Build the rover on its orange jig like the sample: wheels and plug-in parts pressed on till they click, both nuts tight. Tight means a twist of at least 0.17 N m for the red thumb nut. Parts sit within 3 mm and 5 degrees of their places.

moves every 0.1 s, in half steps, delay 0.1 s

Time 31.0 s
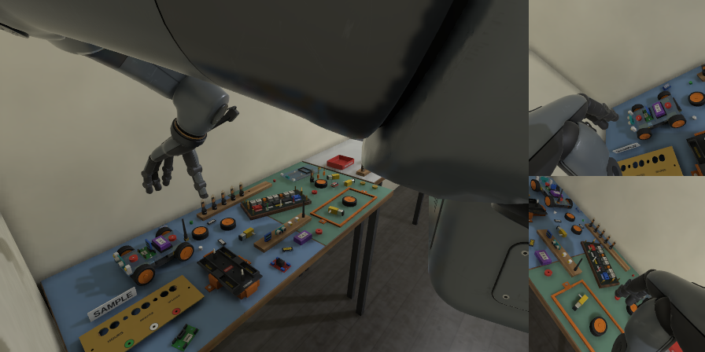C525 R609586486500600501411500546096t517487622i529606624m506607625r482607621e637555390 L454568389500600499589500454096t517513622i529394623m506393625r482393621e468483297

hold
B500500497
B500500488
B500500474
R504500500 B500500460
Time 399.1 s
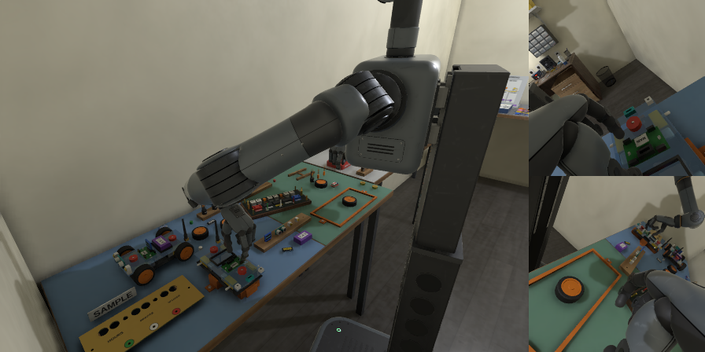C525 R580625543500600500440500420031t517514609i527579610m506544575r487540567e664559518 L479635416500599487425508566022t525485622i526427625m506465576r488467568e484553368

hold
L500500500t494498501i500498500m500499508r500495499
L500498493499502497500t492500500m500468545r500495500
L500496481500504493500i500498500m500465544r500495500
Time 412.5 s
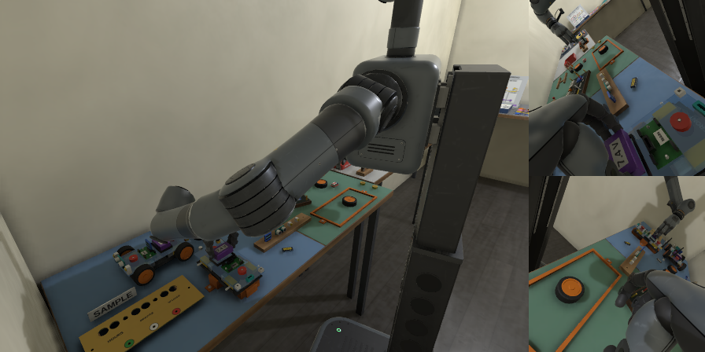C525 R581625543500600500440500420031t517514609i527579610m506544575r487540567e664559518 L466634418500600501429500429052t517488624i527420625m506420625r486457557e497551344

L500508500t501485498i500507499m500508498
L502504501t501482498i499509499m500509498
L501504503t502473496i499513499m500513497r500501501
L501504503t503465492i499517497m500517495
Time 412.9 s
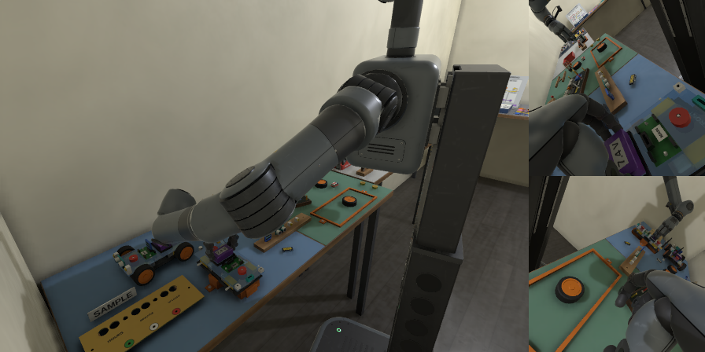C525 R581625543500600500440500420031t517514609i527579610m506544575r487540567e664559518 L466636418499600501429500429053t517489624i527420625m506420625r486457556e498552345

L500504504t503464491i499518497m500518495
L501506503t503465492i499517497
L500506500t503466493m500517496
L501506498t503468493i499515498m500515496
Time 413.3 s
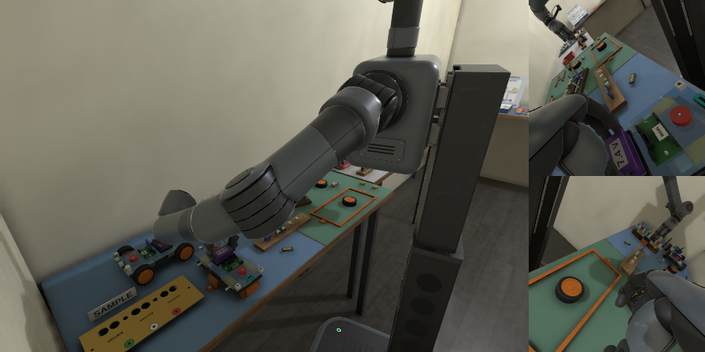C525 R581625543500600500440500420031t517514609i527579610m506544575r487540567e664559518 L466637419499600501429500429052t516488624i527420625m506420624r486458557e497553345

L501506498t503473495i499513498m500513497r500499499
Lt502476497i499511499m500512498
Lt502479497i499509499m500510498
Lt502480497m500509498
hold
Lt502484499i500507500m500508499
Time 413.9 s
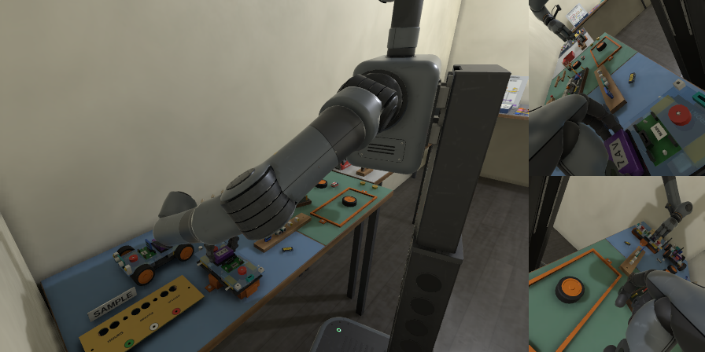C525 R581625543500600500440500420031t517514609i527579610m506544575r487540567e664559518 L466638419499600501429500429053t516489623i527420625m506420624r486457556e498553345

Lt500494500i500502500m500503500
Lt500501500i500499500m500499500
Lt500501500i500499500m500499500
Lt500501500i500498500m500498500
Lt500502500i500498500m500498500
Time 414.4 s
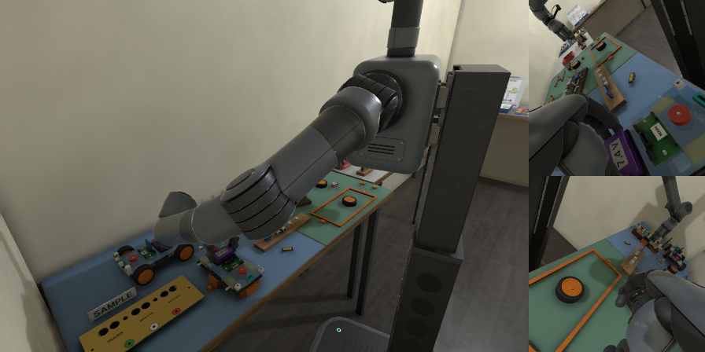C525 R581625543500600500440500420031t517514609i527579610m506544575r487540567e664559518 L466638419499600501429500429056t516491624i527418625m506418624r486457556e498553345

Lt500505500i501494500m500495500r500501502
Li501493500m500494500r500502506
Li500496500r500503506
Lt501500500r500502506
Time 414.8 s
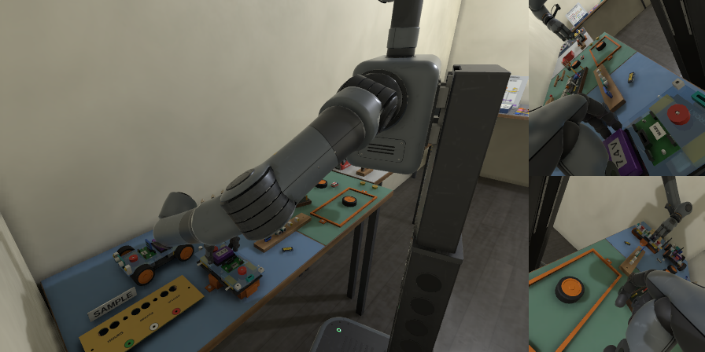C525 R581625543500600500440500420031t517514609i527579610m506544575r487540567e664559518 L466638419499600501429500429067t516496624i527412625m506413624r487458560e498553345

L500496500r500501505
L500482500
L502468504
L516472517r500500501
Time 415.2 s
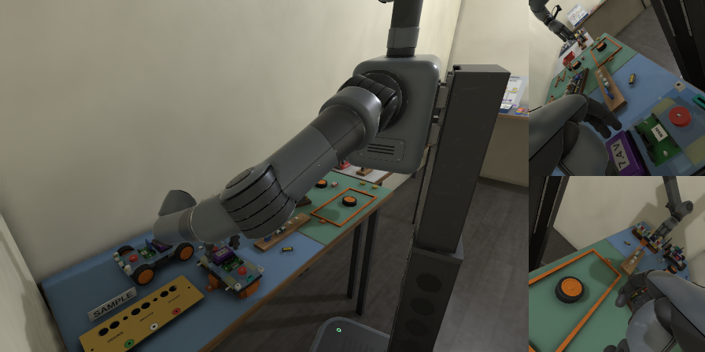C525 R581625543500600500440500420031t517514609i527579610m506544575r487540567e664559518 L466636419499600501429500429067t517495624i527411625m506411624r487460566e498553345

L530486531498502499500
L534500536
L529508532499500497500
L516514519
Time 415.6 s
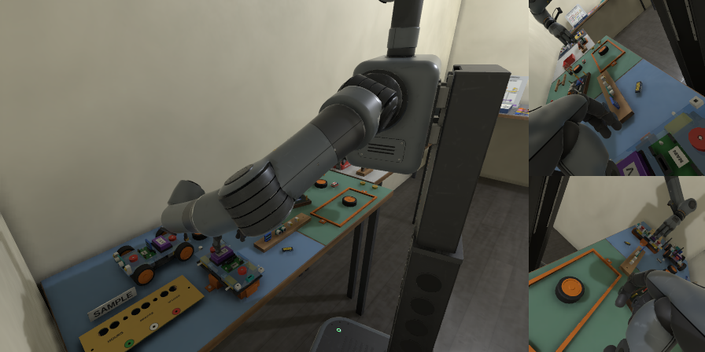C525 R581625543500600500440500420031t517514609i527579610m506544575r487540567e664559518 L472634425499600500429499430067t517495624i527411625m506411624r487460566e497551345

L506518506
L501520498
L502526497
L499532497t499497500
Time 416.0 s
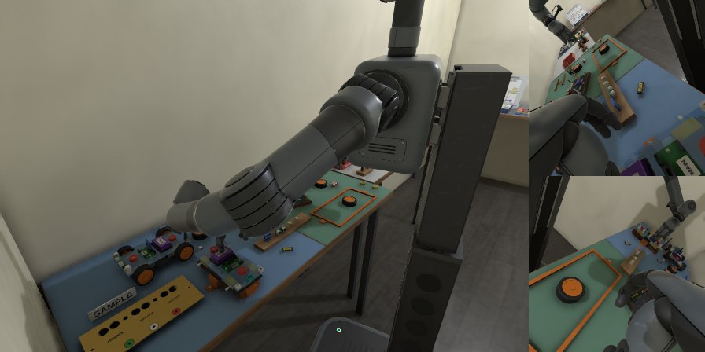C525 R581625543500600500440500420031t517514609i527579610m506544575r487540567e664559518 L474635427499600499429499429070t517498623i527411625m506411624r487460566e496553346

L499536497
Lt499494501
L495534492504502493500t499493501
L495534490t499491501
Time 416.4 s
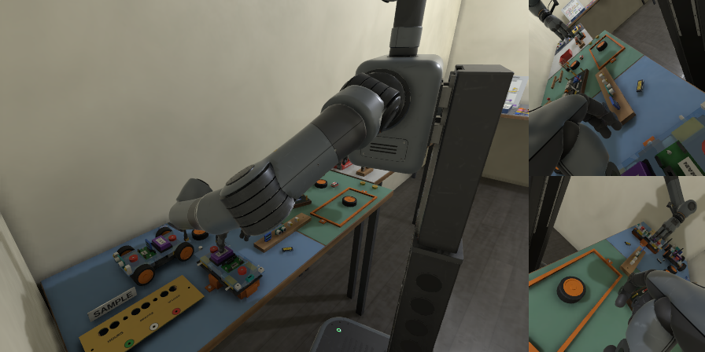C525 R581626543500600500440500420031t517514609i527579610m506544575r487540567e664559518 L474635427496600497430496429072t517500623i527411625m506411624r487460566e496553347

Lt498490501
Lt498490501
Lt498489501
Lt498488501
hold
Lt499488501
L497536493t499487501
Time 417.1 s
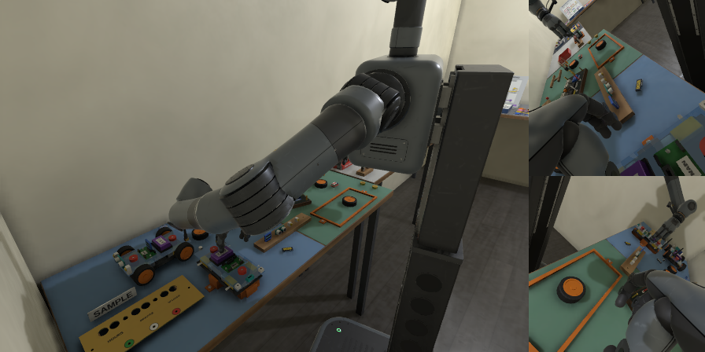C525 R581625543500600500440500420031t517514609i527579610m506544575r487540567e664559518 L474635427496600497430495429070t517498623i527411625m506411624r487460566e496553347

L496538495
L497538493t499486501
L496538491t498485501
Lt498484501
hold
Lt499484500
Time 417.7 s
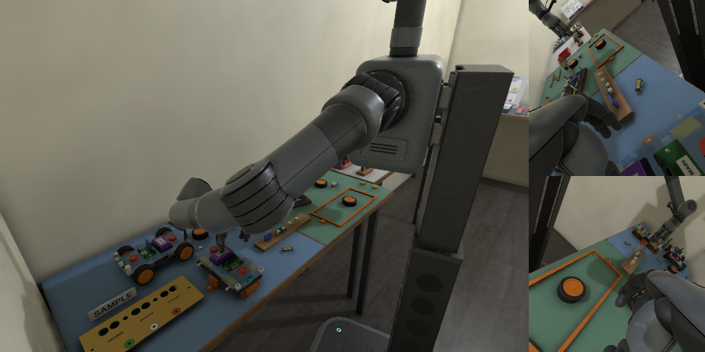C525 R582625543500600500440500420031t517514609i527579610m506544575r487540567e664559518 L474635427495600496430494429069t517497624i527411625m506411624r487460566e496553347

hold
L497536493t499490500i500502500m500503500
L497520493t500490500i499508500m500508500
L496502495t500486500i499511500m500512500
L497490498i499511500m500512500
L500482500t501487500i499512500m500512500
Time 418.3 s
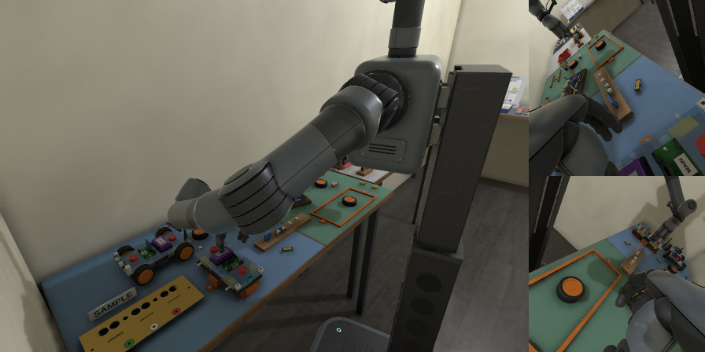C525 R581625543500600500440500420031t517514609i527579610m506544575r487540567e664559518 L473635426497600497429495429058t516493623i527419625m506419625r487460566e496552346

L503478499t500490500i499512500m500511500
L504478500t500491500i499506500m500505500
L507480504501508498500t500501500m500501500
L509482508501516498500t501488498i499508498m500508498r500500499
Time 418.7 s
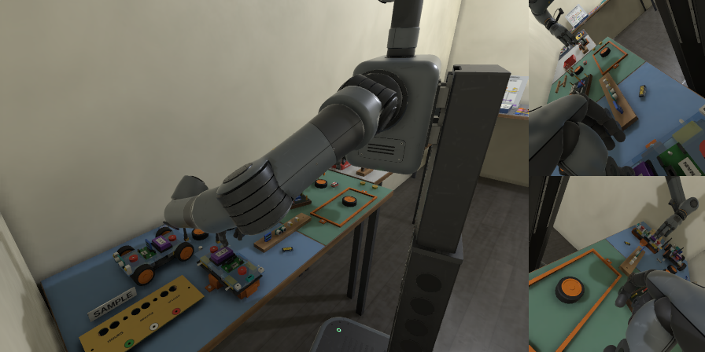C525 R581625543500600500440500420031t517514609i527579610m506544575r487540567e664559518 L474631426500600500429499430029t517478624i525432625m506432625r487460566e496551345

L512488515501526498500t500499500i500502500m500502500r500500501
L519494519501532498500t500497500
L522498521501534498500t501489498i500504499m500504499r500500499
L524498522501536498500t500499500i500499500m500499500r500499500
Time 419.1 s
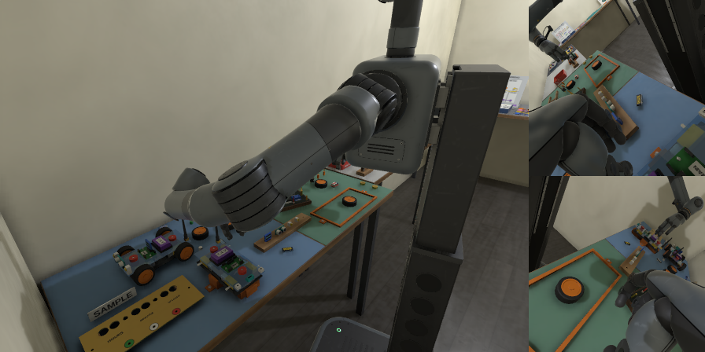C525 R580625543500600500440500420031t517514609i527579610m506544575r487540567e664559518 L476628429501600500418501443022t517474623i525435625m506435624r487460567e494551349

L522502521501536498500
L522504521499536497500r500500501
L522506521499536497500
L522504521501536498500
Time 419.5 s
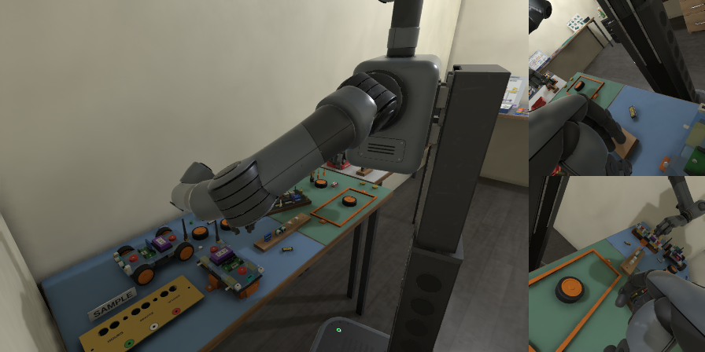C525 R581625543500600500440500420031t517514609i527579610m506544575r487540567e664559518 L481628434503600501406503467021t517472623i525435625m506435624r487459567e490554356

L522506521501536498500
L522506521499536497500
L522508521499536497500
L522506521499536497500
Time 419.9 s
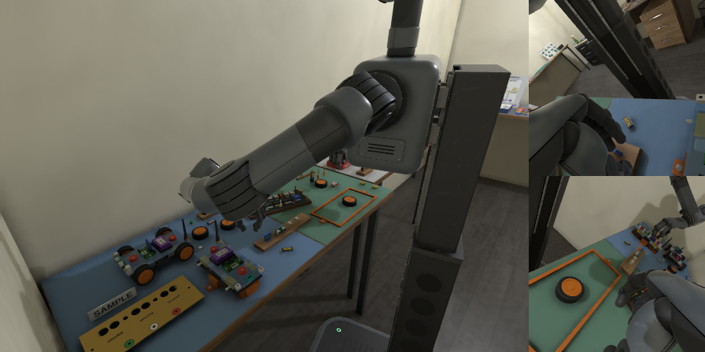C525 R581625543500600500440500420031t517514609i527579610m506544575r487540567e664559518 L486629438505600500400505494022t517472623i525434625m506434624r487460567e487557364

L522508521498536499500
L524510522498536499500
L524510522499536497500
L522510521499536497500
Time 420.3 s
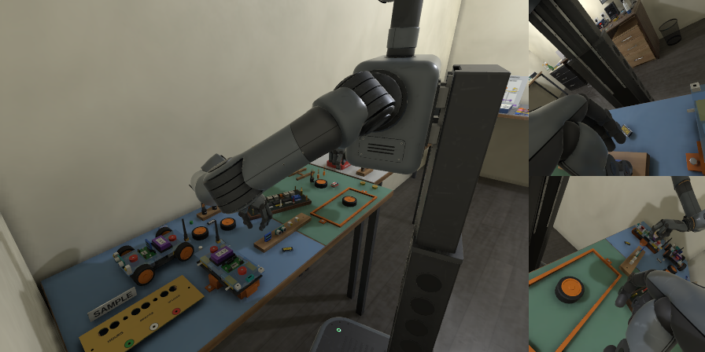C525 R581625543500600500440500420031t517514609i527579610m506544575r487540567e664559518 L491631443506600498402506521022t517472623i525434625m506434624r487460567e485559374

L522510521499536497500
L522512521498536499500
L524512522498536499500
L524514522498536499500
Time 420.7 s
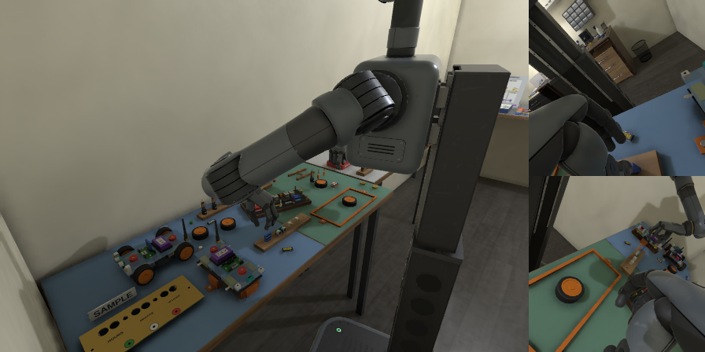C525 R581625543500600500440500420031t517514609i527579610m506544575r487540567e664559518 L496633447507600496412508547022t517472623i525434625m506434624r487460567e484561385

L522516521498534499500
L521518520499532497500
L517522515501524498500
L511524509500516500500
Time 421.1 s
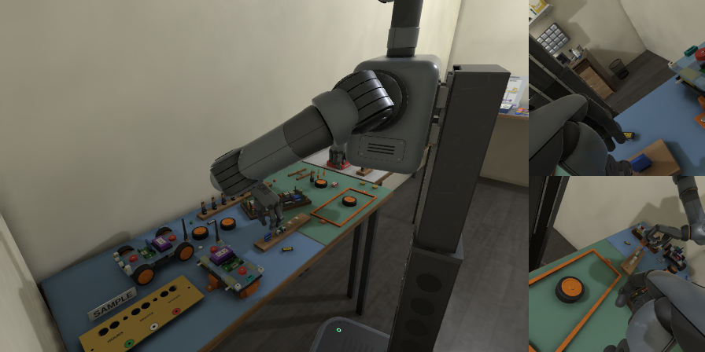C525 R581625543500600500440500420031t517514609i527579610m506544575r487540567e664559518 L501637452508599493427510567022t517472623i525434625m506434624r487460567e484563395

L505514503
L500504500
hold
hold
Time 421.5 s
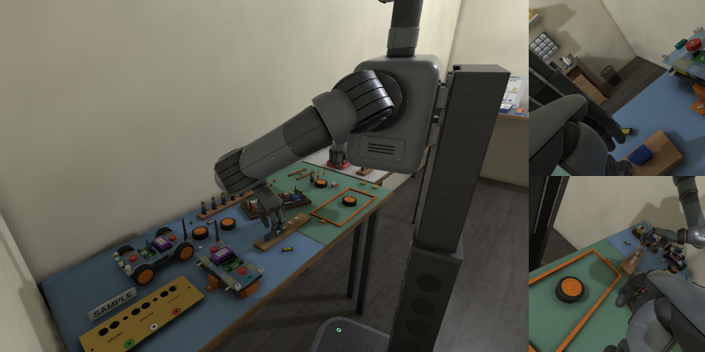C525 R581625543500600500440500420031t517514609i527579610m506544575r487540567e664559518 L502640453507599492432511572022t517472623i525434625m506434624r487460567e485564399

L490512489500502500500
L483524482
L485530486498502499500
L493528493
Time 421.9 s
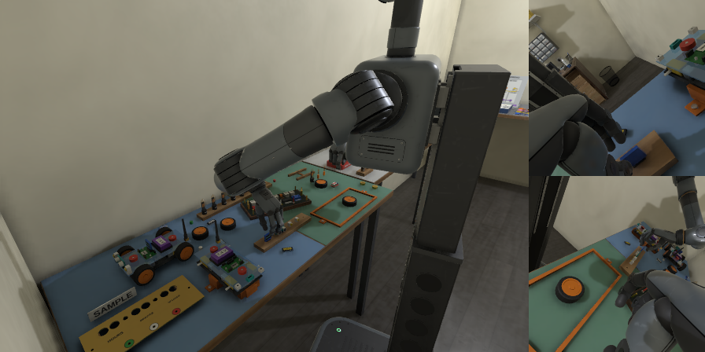C525 R581625543500600500440500420031t517514609i527579610m506544575r487540567e664559518 L500642451507599492433511573022t517472623i525434625m506434624r487460567e485564398

L498518499500500500500
hold
hold
hold
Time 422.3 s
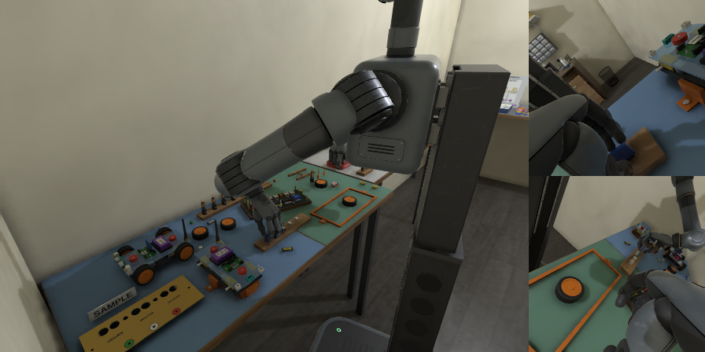C525 R581625543500600500440500420031t517514609i527579610m506544575r487540567e664559518 L499646450507599491433511573022t517472623i525434625m506434624r487460567e486565399

hold
hold
Lt500496500i500505500m500504500
hold
Li499505500m500504500
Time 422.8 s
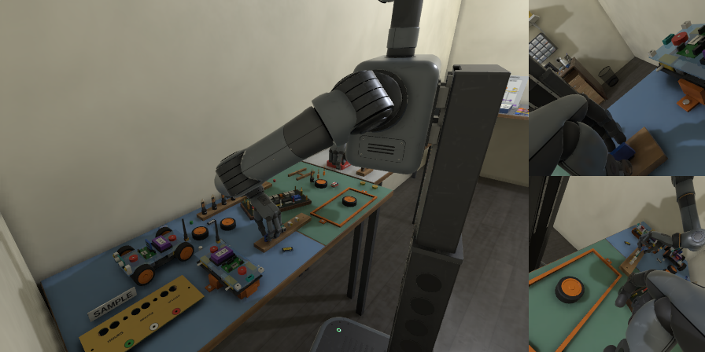C525 R581625543500600500440500420031t517514609i527579610m506544575r487540567e664559518 L499646450507599492433511573018t517471623i525437625m506436624r487460567e486565399

Lt500497500i499505500m500504500
Lt500497500i499505500m500504500
Li499506499m500505500
Lt500497500i499506499m500505500
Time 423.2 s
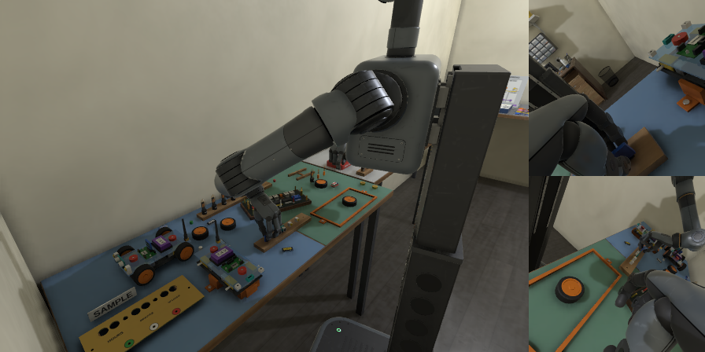C525 R581625543500600500440500420031t517514609i527579610m506544575r487540567e664559518 L499646450507599492433511573008t517467623i524443625m506441624r487460567e486565399

Lt500497500i500505500m500505500
Lt500497500i500500501m500505500
Lt501491497i500504498m500503498r500500499
Lt503472487i499515492m500512492r500500497
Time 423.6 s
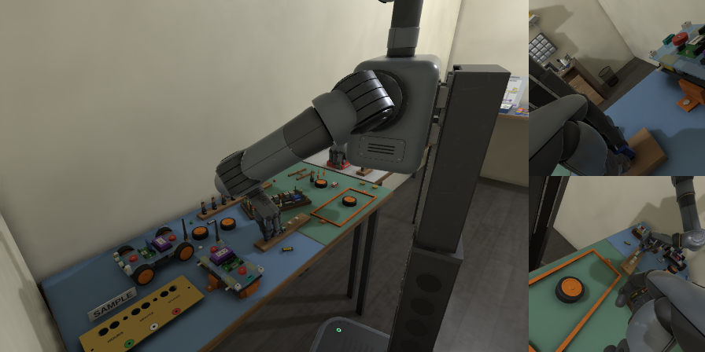C525 R581625543500600500440500420031t517514609i527579610m506544575r487540567e664559518 L499646450507599491433511573002t517465624i524446625m506447625r487460567e486565399

Lt507457473i498524486m500519486
Lt508455470i498526485m500522485r500500497
Li498527484r500500497
Li498528484r500500497
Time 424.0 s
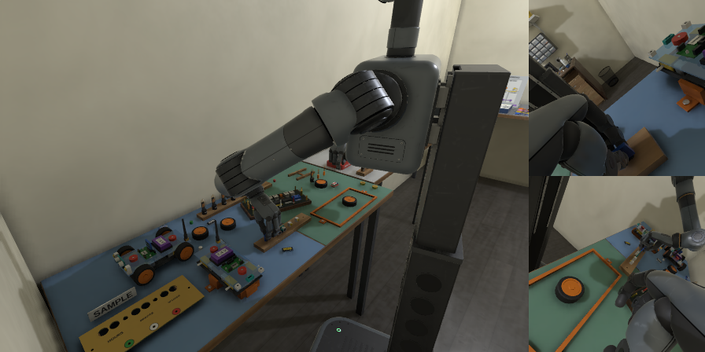C525 R581625543500600500440500420031t517514609i527579610m506544575r487540567e664559518 L499646450507599491433511573000t517461622i524447624m506447623r487460564e486565399

Lr500500497
Lr500500497
L499488497
L499466494r500499497
